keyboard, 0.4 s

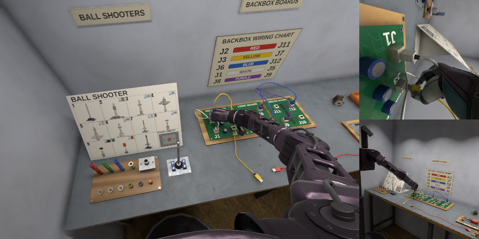R 161 640 503, -19 56 80, -98 -8 -18, 5, tips 13 26 104, 14 50 105, 6 38 53, -9 36 47, -18 35 43. Base. Camera 1525, 0 81 59, 100 0 0

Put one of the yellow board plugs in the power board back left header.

> a1 f5 e2 x5
